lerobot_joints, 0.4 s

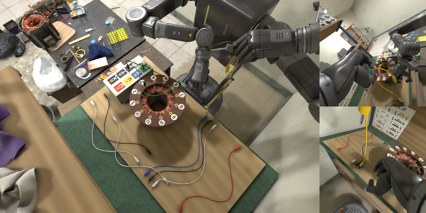R joints 90 6 -85 124 50 -84 105, 303 153 154, -12 32 -94, 94 34 0, 15, tips 17 26 107, 17 68 108, 6 44 74, -10 41 66, -22 39 59. L joints 92 68 -26 121 118 -85 12, 307 211 425, 20 -28 -94, -54 77 -34, 0, tips 18 -39 107, 19 -51 108, 7 -45 63, -10 -43 56, -22 -42 51. Torso joints 263. Base. Camera 687 294 832, -23 -29 -93, -74 67 -2
{"right_j1.pos": 90.3, "right_j2.pos": 5.6, "right_j3.pos": -85.0, "right_j4.pos": 124.0, "right_j5.pos": 50.0, "right_j6.pos": -83.8, "right_j7.pos": 105.1, "right_grip.pos": 15, "right_thumb_x.pos": 17.4, "right_thumb_y.pos": 26.1, "right_thumb_z.pos": 106.6, "right_index_x.pos": 17.1, "right_index_y.pos": 67.8, "right_index_z.pos": 107.6, "right_middle_x.pos": 6.2, "right_middle_y.pos": 43.7, "right_middle_z.pos": 74.4, "right_ring_x.pos": -10.4, "right_ring_y.pos": 40.7, "right_ring_z.pos": 65.9, "right_little_x.pos": -21.7, "right_little_y.pos": 39.4, "right_little_z.pos": 59.2, "left_j1.pos": 91.8, "left_j2.pos": 68.3, "left_j3.pos": -25.8, "left_j4.pos": 121.3, "left_j5.pos": 118.1, "left_j6.pos": -84.6, "left_j7.pos": 12.1, "left_grip.pos": 0, "left_thumb_x.pos": 17.9, "left_thumb_y.pos": -39.4, "left_thumb_z.pos": 107.1, "left_index_x.pos": 19.3, "left_index_y.pos": -51.4, "left_index_z.pos": 107.6, "left_middle_x.pos": 6.6, "left_middle_y.pos": -44.8, "left_middle_z.pos": 62.8, "left_ring_x.pos": -10.1, "left_ring_y.pos": -42.8, "left_ring_z.pos": 55.6, "left_little_x.pos": -21.9, "left_little_y.pos": -41.8, "left_little_z.pos": 50.8, "t1.pos": 262.6, "forward.pos": 0.0, "left.pos": 0.0, "turn_left.pos": 0.0}

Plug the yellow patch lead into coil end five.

{"right_j1.pos": 90.3, "right_j2.pos": 5.6, "right_j3.pos": -85.0, "right_j4.pos": 123.9, "right_j5.pos": 50.0, "right_j6.pos": -83.8, "right_j7.pos": 105.1, "right_grip.pos": 15, "right_thumb_x.pos": 17.2, "right_thumb_y.pos": 25.5, "right_thumb_z.pos": 106.4, "right_index_x.pos": 16.8, "right_index_y.pos": 68.2, "right_index_z.pos": 107.5, "right_middle_x.pos": 6.2, "right_middle_y.pos": 43.8, "right_middle_z.pos": 74.2, "right_ring_x.pos": -10.5, "right_ring_y.pos": 40.9, "right_ring_z.pos": 65.9, "right_little_x.pos": -21.4, "right_little_y.pos": 39.6, "right_little_z.pos": 58.5, "left_j1.pos": 106.8, "left_j2.pos": 57.4, "left_j3.pos": -29.3, "left_j4.pos": 108.8, "left_j5.pos": 116.5, "left_j6.pos": -95.7, "left_j7.pos": 16.3, "left_grip.pos": 0, "left_thumb_x.pos": 20.1, "left_thumb_y.pos": -57.1, "left_thumb_z.pos": 95.1, "left_index_x.pos": 22.7, "left_index_y.pos": -36.0, "left_index_z.pos": 96.1, "left_middle_x.pos": 6.6, "left_middle_y.pos": -44.6, "left_middle_z.pos": 63.4, "left_ring_x.pos": -10.6, "left_ring_y.pos": -42.3, "left_ring_z.pos": 55.8, "left_little_x.pos": -21.5, "left_little_y.pos": -41.8, "left_little_z.pos": 50.8, "t1.pos": 262.6, "forward.pos": 0.0, "left.pos": 0.1, "turn_left.pos": 0.0}
